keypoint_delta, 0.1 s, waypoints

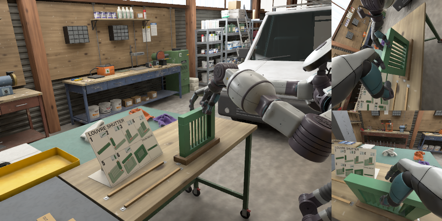R 170 438 1396, -33 87 -38, -76 0 65, 64, tips 21 15 153, 30 99 155, 6 99 155. L 172 381 1165, -41 91 -3, 7 0 -100, 29, tips 24 -24 134, 25 -92 135, 9 -54 93. Base. Camera 708, -2 30 95, 100 6 0

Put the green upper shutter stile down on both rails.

R518465518519500484483500514t500488500i500512500m500513500 L499499499502502496502502505t500500500i500500500m500500500 B499500500
